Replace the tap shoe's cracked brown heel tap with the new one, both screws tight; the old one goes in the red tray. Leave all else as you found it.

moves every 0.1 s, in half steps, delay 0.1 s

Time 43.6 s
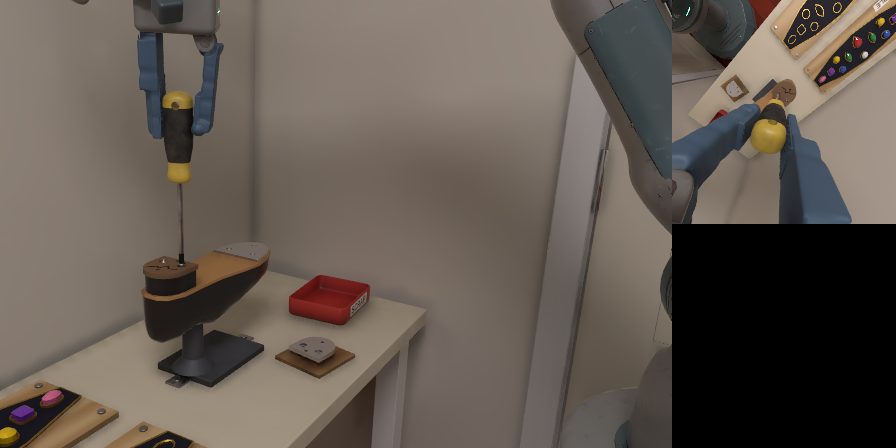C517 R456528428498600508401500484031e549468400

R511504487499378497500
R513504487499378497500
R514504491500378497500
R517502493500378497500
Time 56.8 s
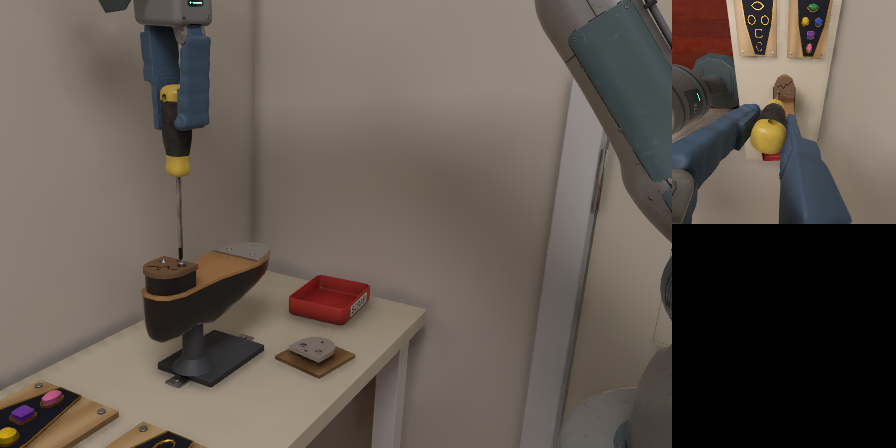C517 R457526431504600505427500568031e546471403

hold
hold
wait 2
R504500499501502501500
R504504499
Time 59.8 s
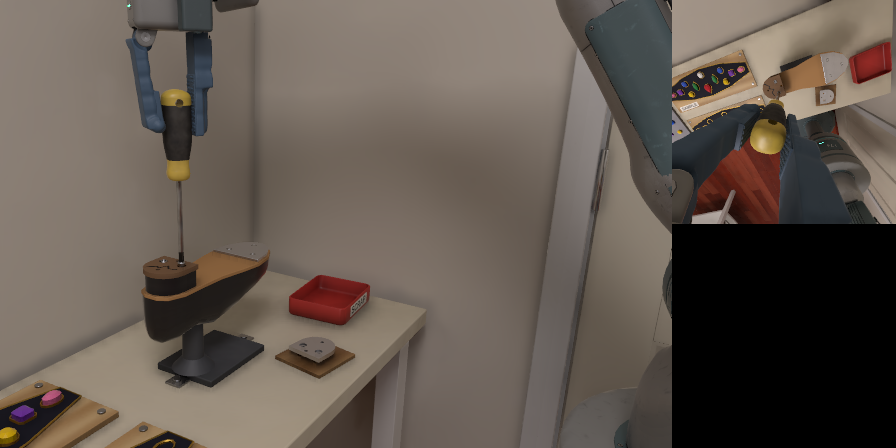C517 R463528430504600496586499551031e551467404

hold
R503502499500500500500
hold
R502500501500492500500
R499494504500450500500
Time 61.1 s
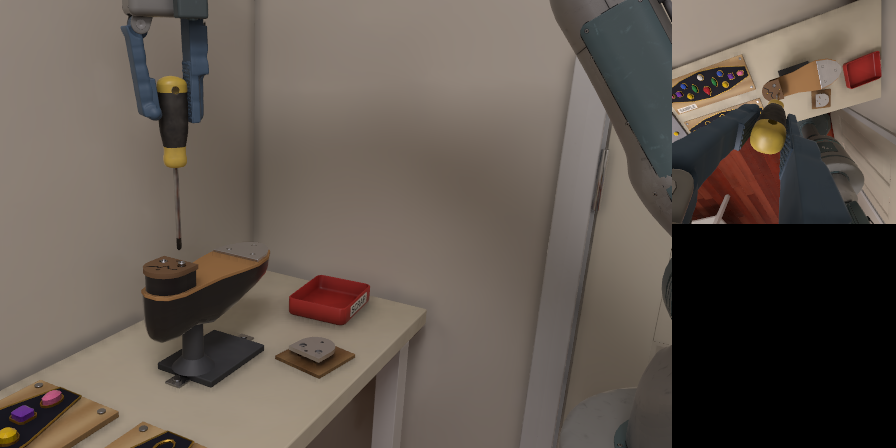C517 R461524431504600500593497537031e550468404

R496494494504608501500
R495496495504608503500
R496496494504610504500
R496496495503610503500
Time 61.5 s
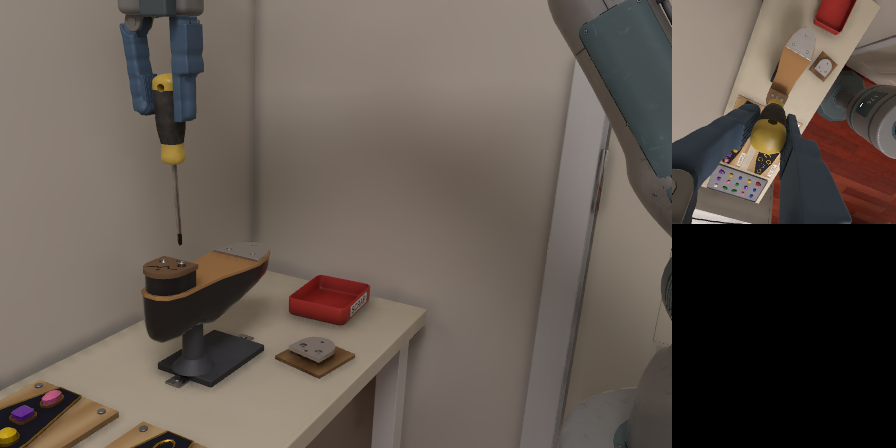C517 R460524430503600501591498459031e549468403

R494496495502610503500
R494496495502610504500
R495498493502608505500
R495498493501608506500
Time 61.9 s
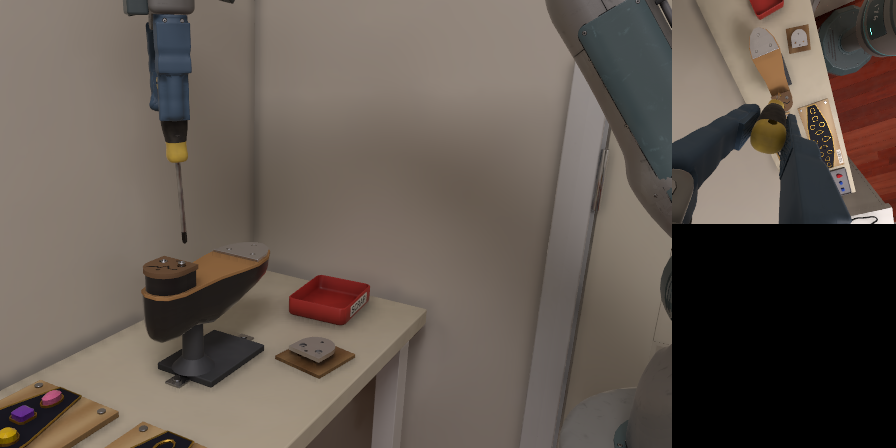C517 R458524429502600503533502405031e549469402

R496498496500610506500
R495498497500610508500
R496500497502608508500
R500500497500602507500
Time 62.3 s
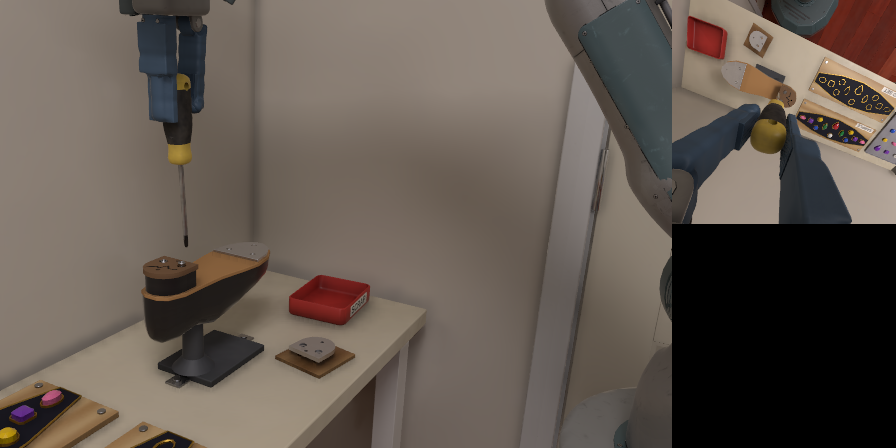C517 R456524428500600504454503411031e548469401

R501500499499590507500
R502502501498564506500
R502502501501538503500
R502502501502518501500
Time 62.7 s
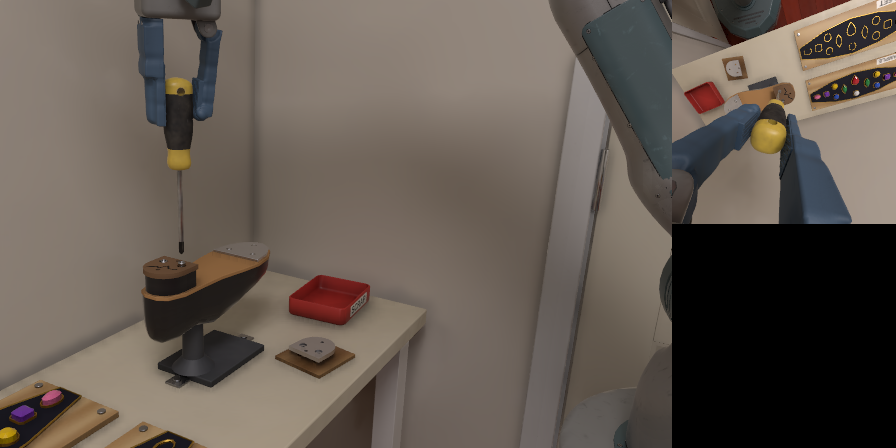C517 R456525427498600505410500457031e549468401

R503500499502508501500
hold
R504496500499502502500
hold
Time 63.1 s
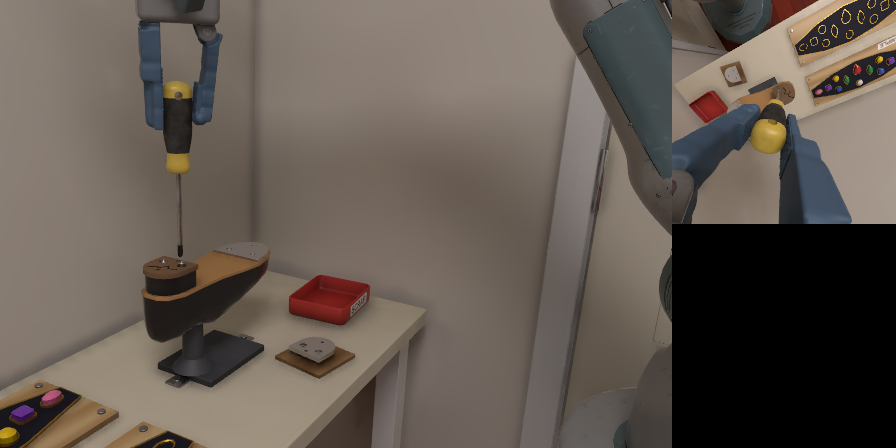C517 R455526427498600506406500465031e549468401

R504496501500500500500
hold
hold
hold
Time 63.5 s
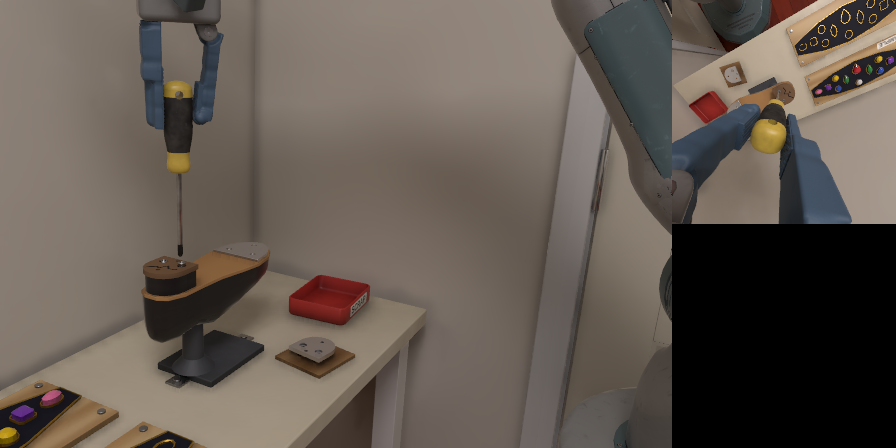C517 R455526427498600506406500466031e549468401

R504502501
R506504500
R504506500
R504504501
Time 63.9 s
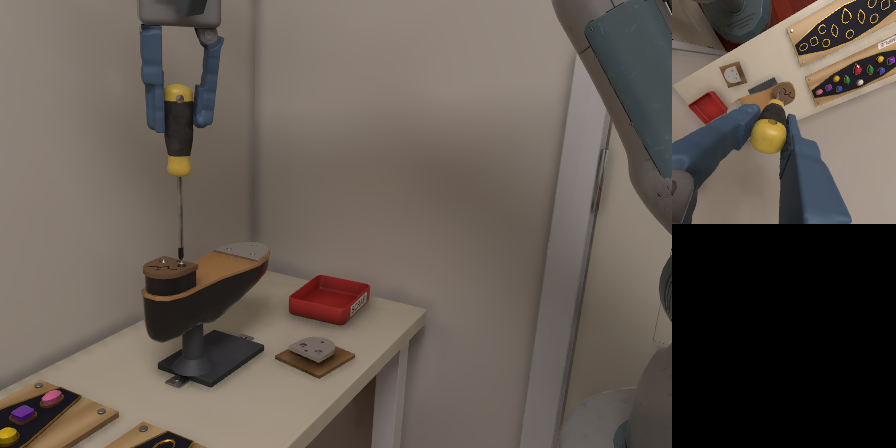C517 R456527427498600506406500466031e550468401

R504508501501500498500
R503508503501508498500
R502506507500544500500
R502506513500582500500
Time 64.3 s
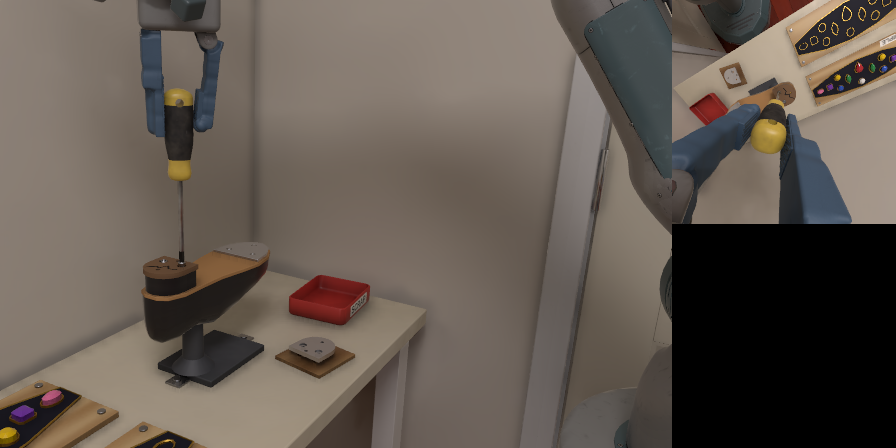C517 R456528428499600506402500478031e549468401

R505506515500602500500
R507506516500606500500
R512506514500606500500
R515506512500606500500
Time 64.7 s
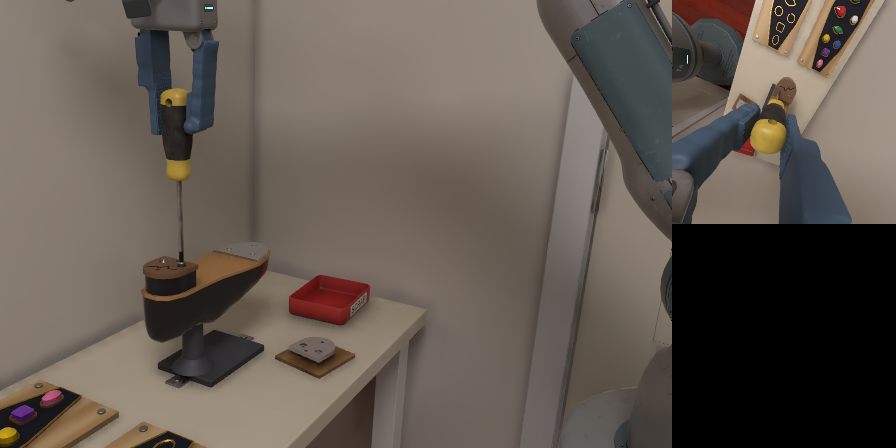C517 R456528431503600505410500543031e546470402

R517506509502606499500
R517506507501606499500
R518506503501606498500
R517506502501600498500
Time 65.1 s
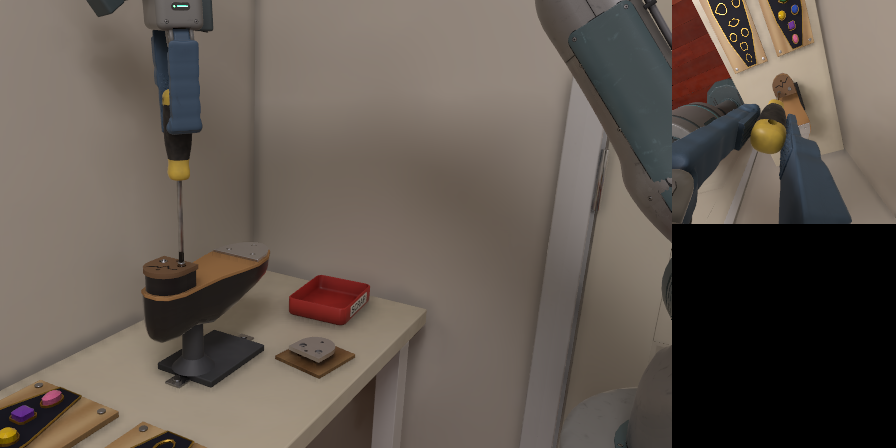C517 R459528432505600502466500594031e546471404

R511506499500564498500
R506506498500524498500
hold
hold
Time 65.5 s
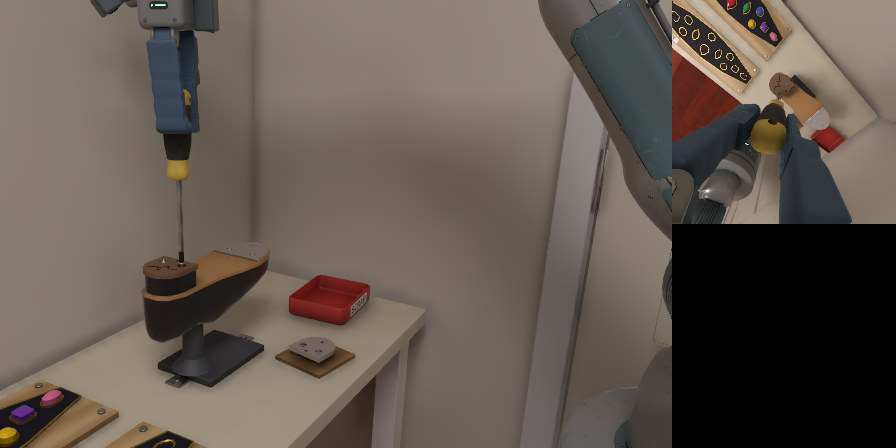C517 R460528432506600500503500600031e547470404

R496506498500452500500
R490504496500402498500
R487504493500380498500
R491504490500380500500
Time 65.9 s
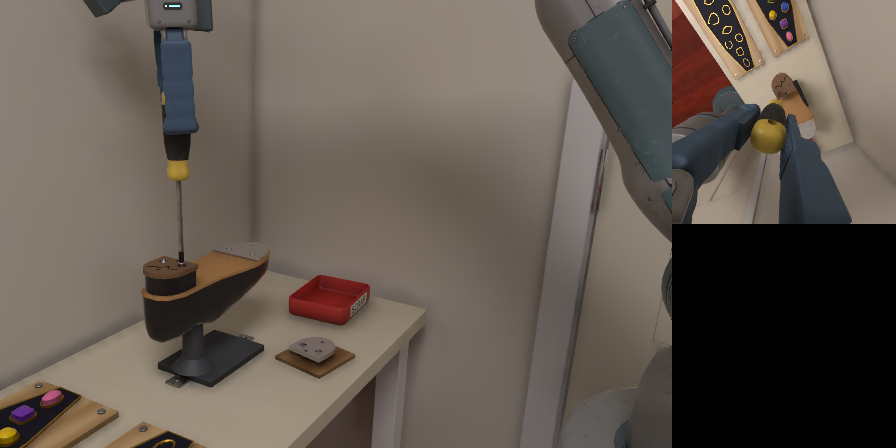C517 R458528432505600504449499586031e546471403

R493506489500380500500
R496506487499380499500
R497506488499378498500
R502504487499378498500
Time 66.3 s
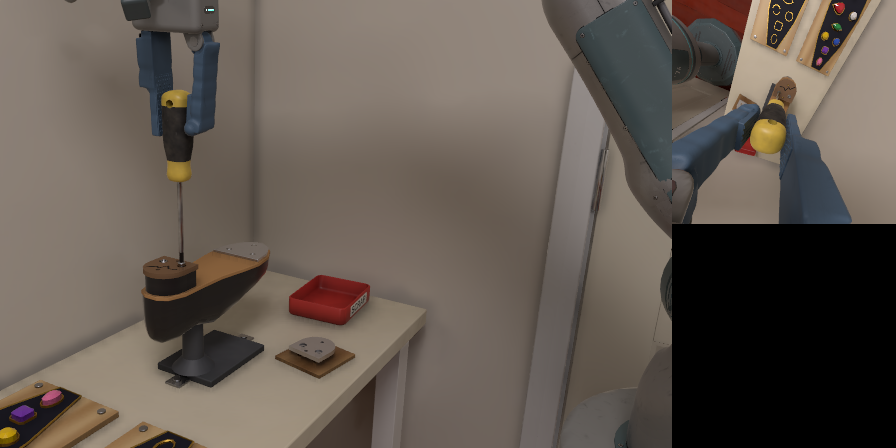C517 R456528429500600507401499515031e548469401

R505502485500380498500
R508504487500380498500
R511504487501380496500
R514504490501380498500
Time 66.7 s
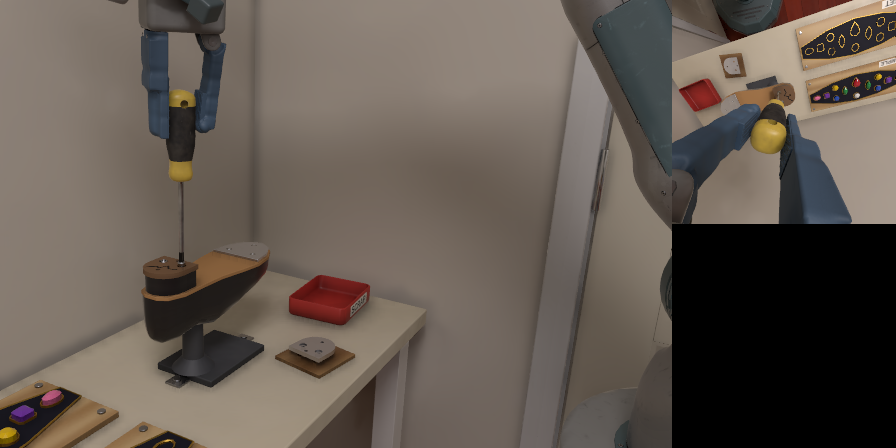C517 R457528426496600505419500441031e551467400

R515504493500380497500
R517502496501378497500
R519502499501378497500
R518502501502380500500
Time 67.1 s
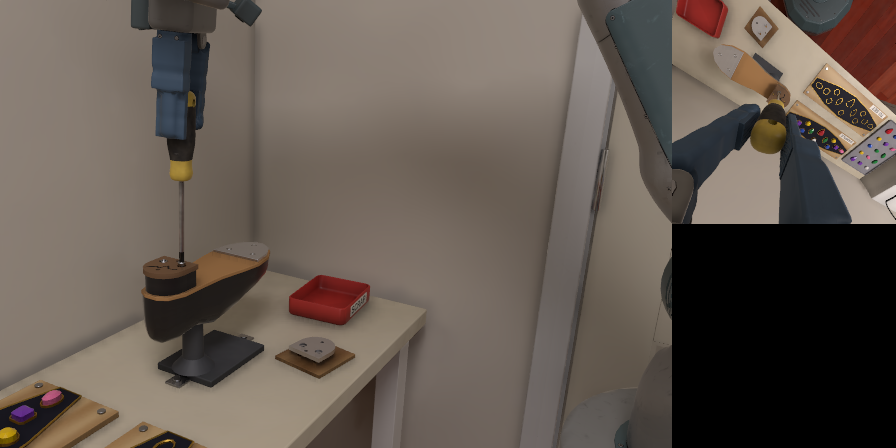C517 R459528425494600500495500400031e555465400

R518502505502380500500
R517502507502380499500
R513502510503380499500
R511502512503380500500
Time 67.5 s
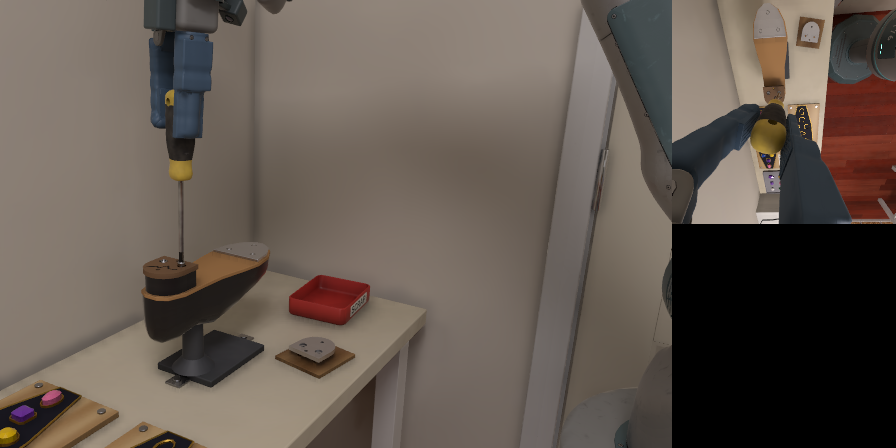C517 R462528426496600495574500433031e556464401

R508502514503380500500
R506502515503380501500
R503502516502380502500
R501502514502388500500
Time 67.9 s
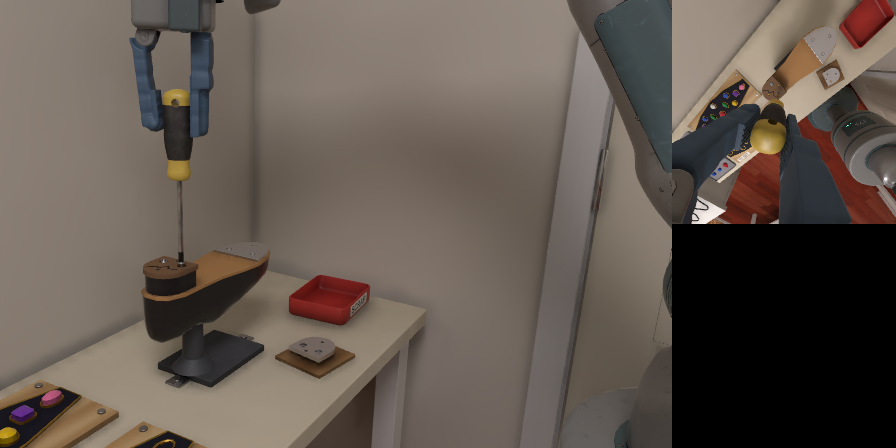C517 R463528429501600494599500515031e554466403

R502502509500428500500
R504502502500472500500
hold
hold
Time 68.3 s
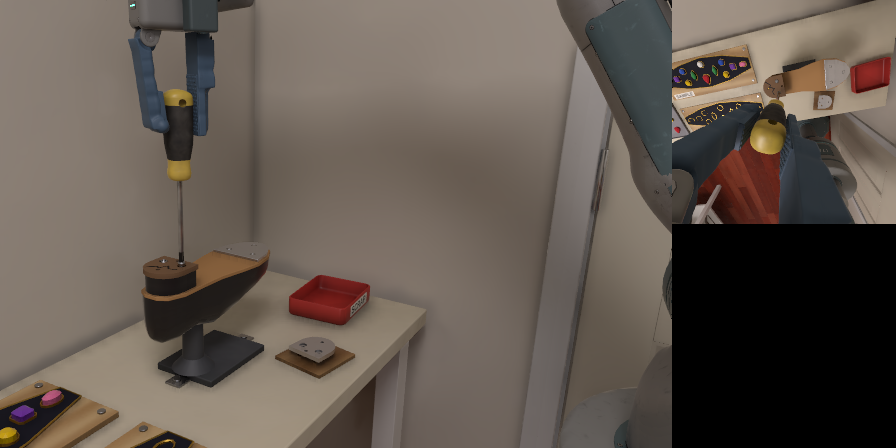C517 R463528430503600495583500555031e552467404

R500494504500456500500
R496488507501426498500
R500488500500482500500
R509492492501564502500
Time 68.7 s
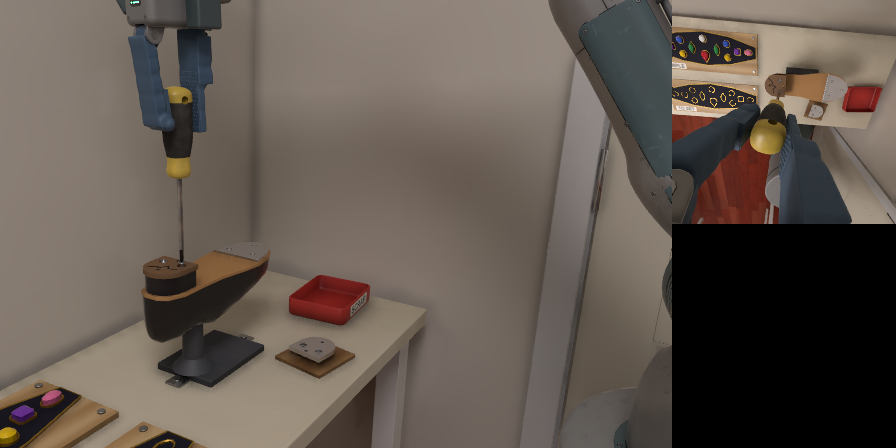C517 R462527431506600497563499578031e550468404

R509492489500606503500
R503496487499616502500
R495498487498618499500
R490498488498620498500
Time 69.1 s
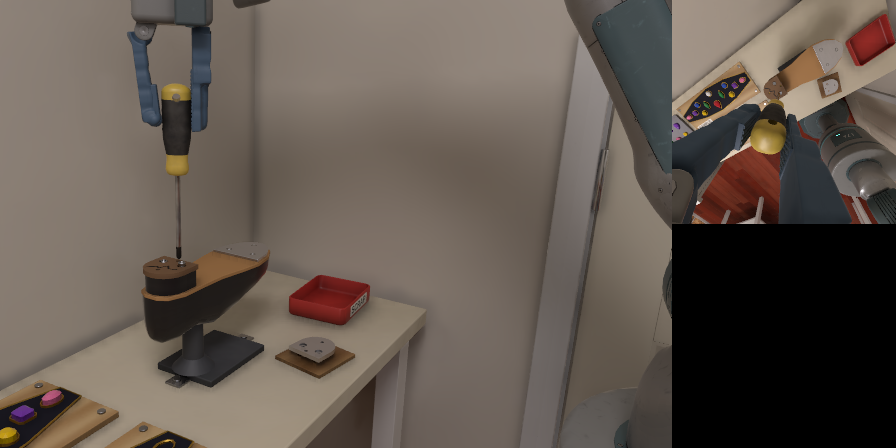C517 R463527428500600495599500512031e553466403

R488498488498620500500
R486498491498620500500
R483496493498618501500
R480496498500618500500
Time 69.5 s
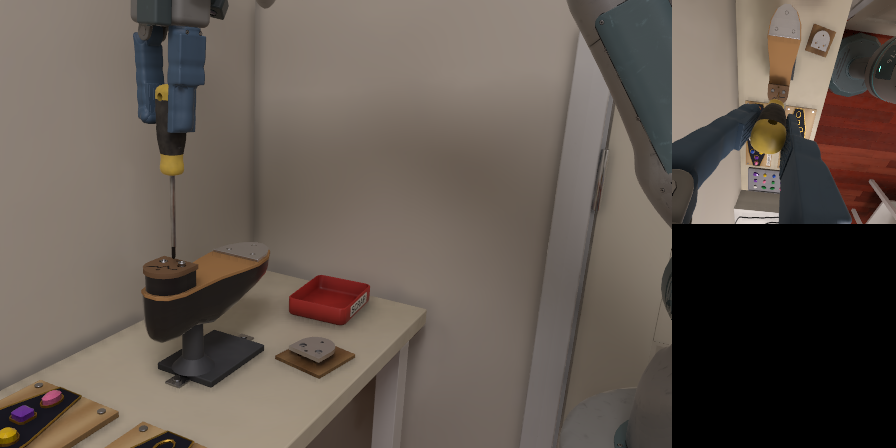C517 R459527426496600496572500431031e553466402

R479498501500620500500
R479498503497620501500
R480496508498620501500
R482496512500620502500
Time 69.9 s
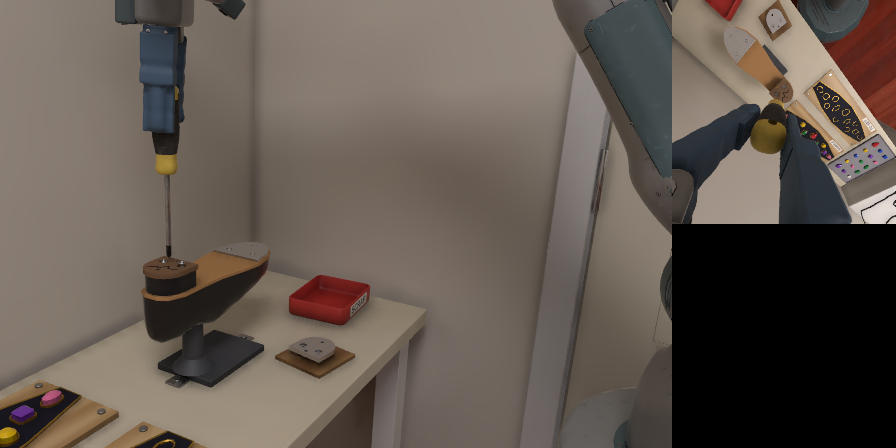C517 R454527426495600500492500400031e550468401

R485496515500620502500
R486498517499620503500
R490498520498620501500
R493500520499620502500
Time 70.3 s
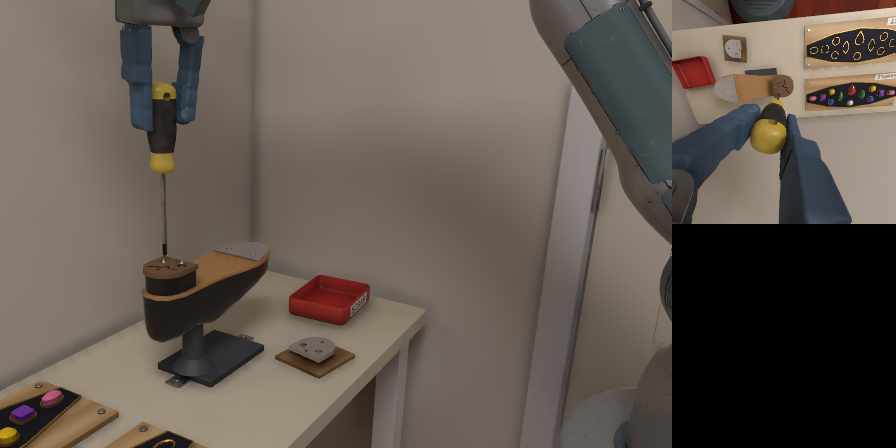C517 R450527430497600505417500444031e545471402

R499498520499618502500
R505498518500618500500
R513498517502620500500
R515500514502620502500
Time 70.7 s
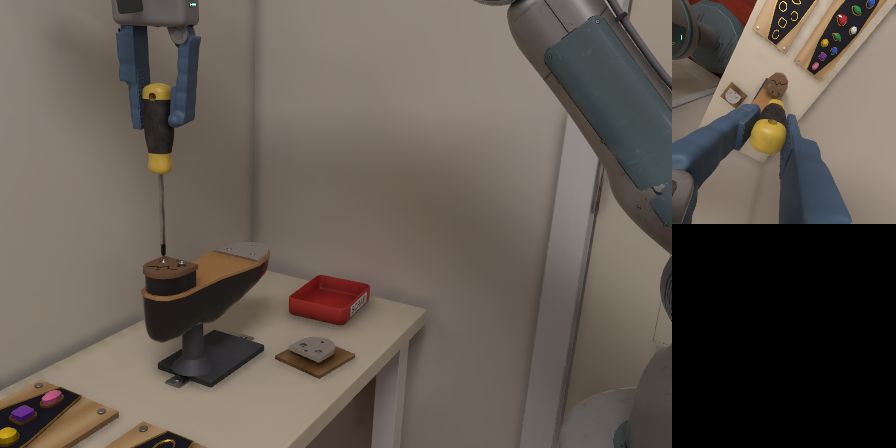C517 R450527434502600505408500539031e539476405

R517498510501620502500
R519498506500620500500
R519498504500620500500
R518500501500612500500
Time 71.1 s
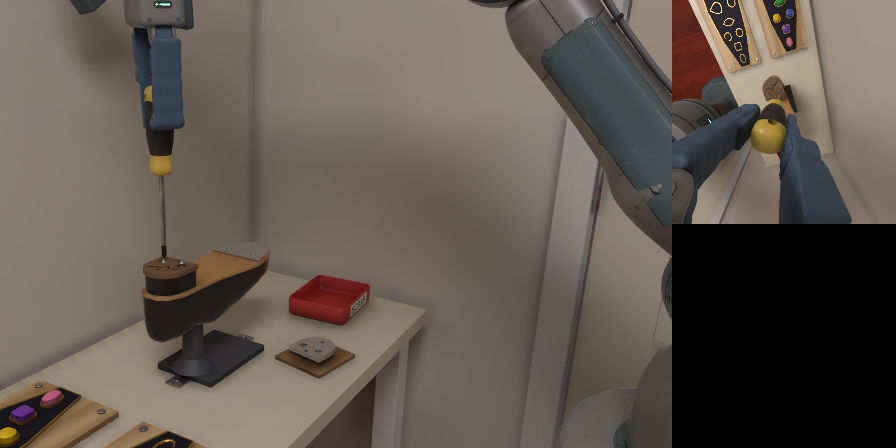C517 R453528436505600502473500596031e540476407

R513500500500570500500
R506504499
R502508498
R500510498500492500500
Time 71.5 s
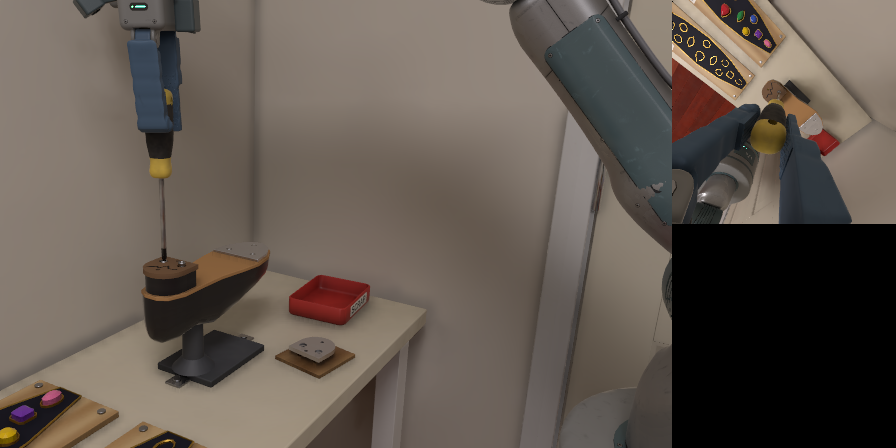C517 R454529435506600500503499600031e541475407

R496506498500452500500
R490506498500406498500
R487506494500384498500
R488506493501380498500
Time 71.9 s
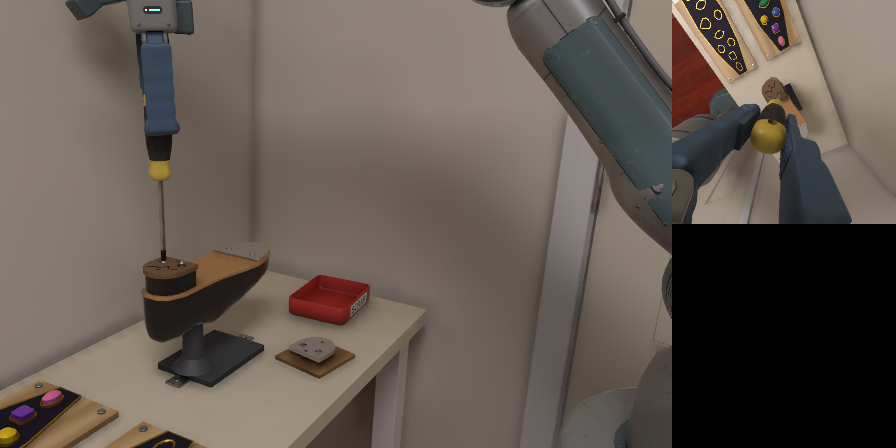C517 R452529435505600503459499591031e540476406

R492506490498378499500
R495506489499378499500
R499506487499378498500
R501504485499378498500
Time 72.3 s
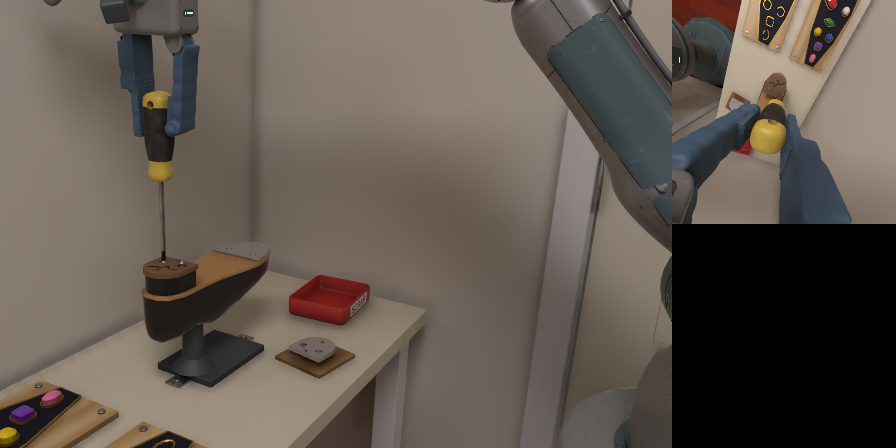C517 R450529433501600507403499526031e540475404

R505504485500380498500
R506504487499380496500
R510504489499378496500
R513504489499378497500
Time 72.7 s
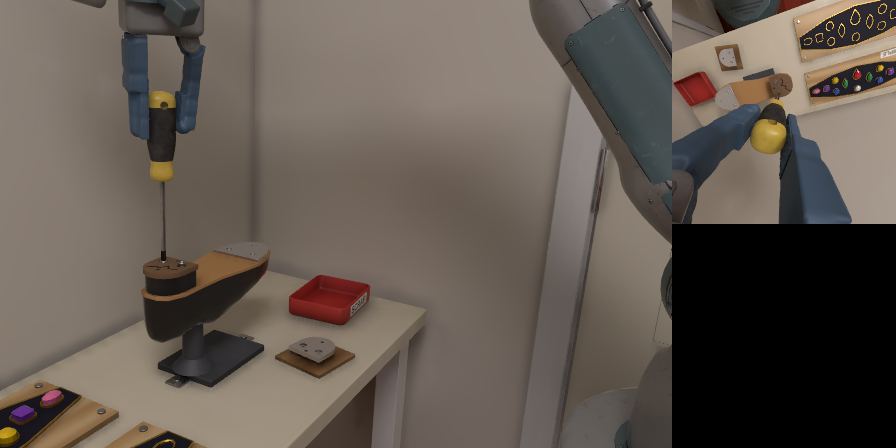C517 R450529429496600505426500433031e545471402

R517504494501380499500
R517504496501380497500
R517504500501378497500
R518504501502378498500
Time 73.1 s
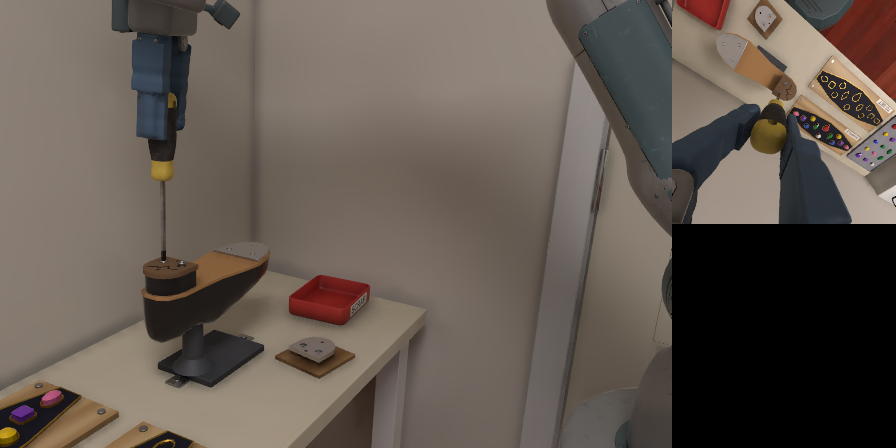C517 R453529428494600499506499400031e549469403

R518504504504380498500
R517504507504380499500
R514502512503378499500
R511502515501378498500
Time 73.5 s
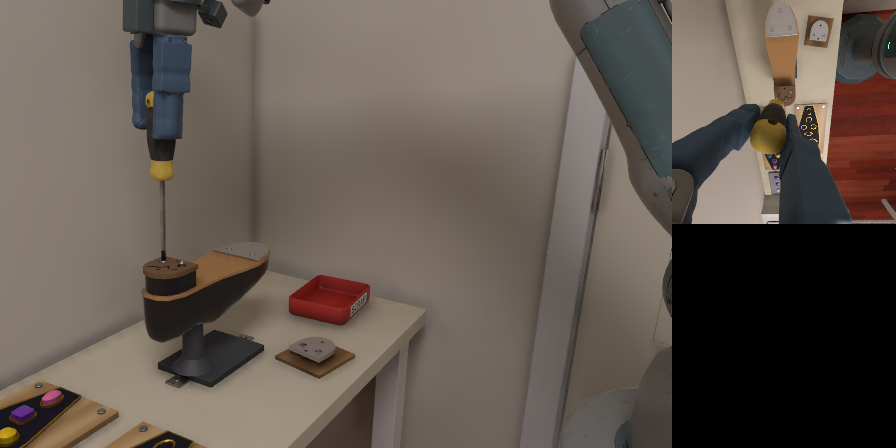C517 R456529429496600496574500433031e550468403

R508502514503380500500
R506502515503380501500
R502502514502378502500
R499502514502378502500
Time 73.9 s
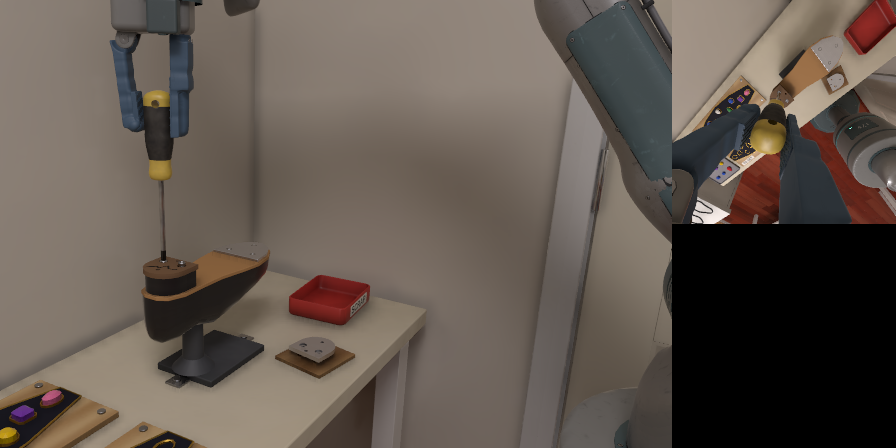C517 R457529432503600494597499526031e546472406

R498502514501380502500
R498502512502388501500
R499502507500428500500
R502502503500472500500
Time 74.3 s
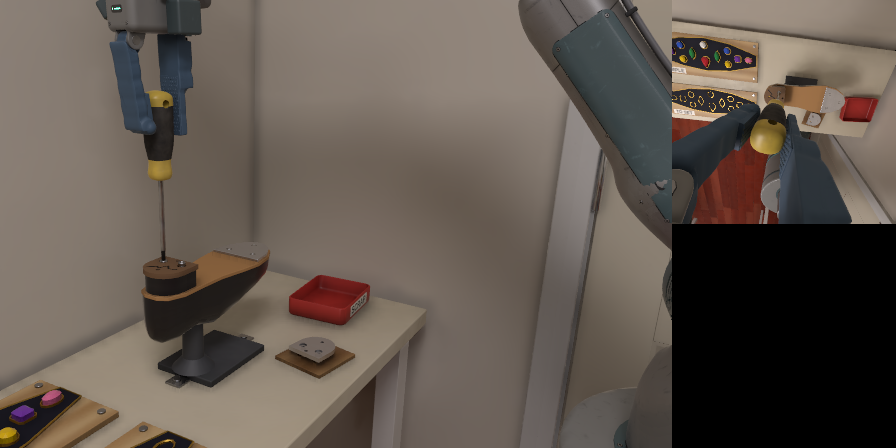C517 R456529434505600498556499583031e543473407

hold
hold
R503494501499502498500
R504488500499514498500
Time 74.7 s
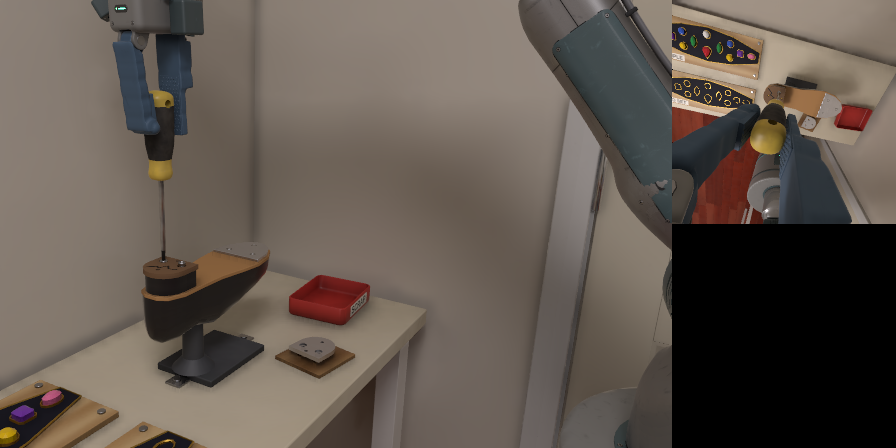C517 R456529435505600498552500585031e543473407

R510486496500552500500
R513490491500590500500
R512494487498610501500
R508498483499618502500
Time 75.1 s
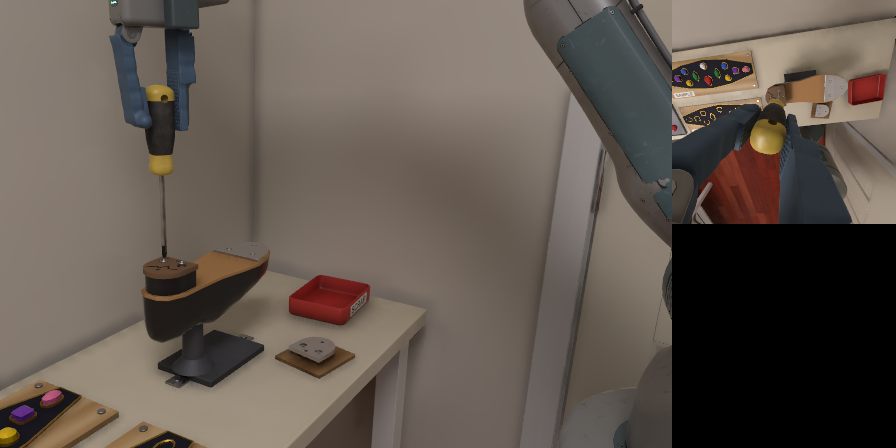C517 R457527433503600495585500553031e545472407

R504498482500620500500
R499496482498620500500
R493496484498620500500
R492498486498620501500
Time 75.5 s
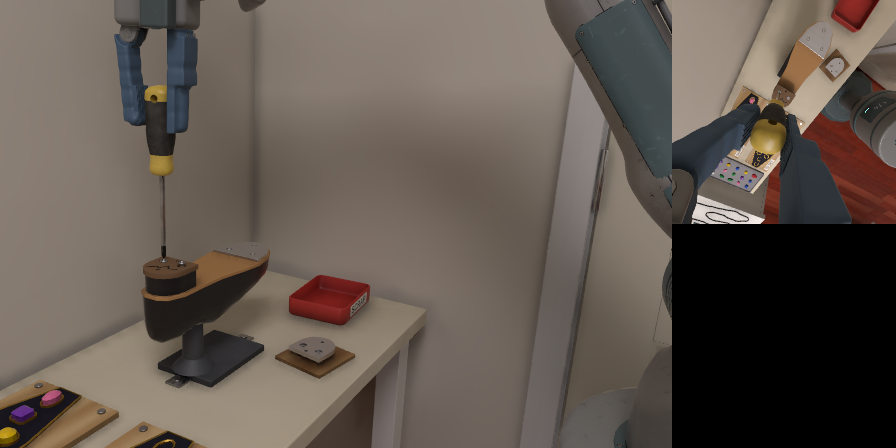C517 R457527429497600495590500457031e549469404

R489498488497620499500
R488496492498620501500
R487498497499620502500
R485496500499620502500
